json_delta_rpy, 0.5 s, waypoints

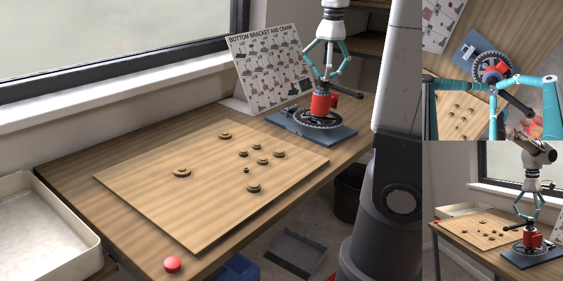R 280 -651 157, 0 0 -100, -98 19 0, 17, tips 0 -14 165, 14 7 167, -13 9 167. Base. Camera 13 477 532, 46 -76 -46, -86 -52 0

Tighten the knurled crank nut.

{"arm": {"position": {"x": 0.0, "y": 0.9, "z": 1.3}, "rotation": {"roll": -0.2, "pitch": 0.1, "yaw": -69.9}, "grip": 0.02, "thumb": {"thumb_x": 0.0, "thumb_y": 18.5, "thumb_z": -11.7}, "index": {"index_x": -26.0, "index_y": -10.2, "index_z": -18.0}, "middle": {"middle_x": 24.0, "middle_y": -18.2, "middle_z": -18.0}}, "base": {"forward": 0.1, "left": 0.0, "turn_left": 0.0}}
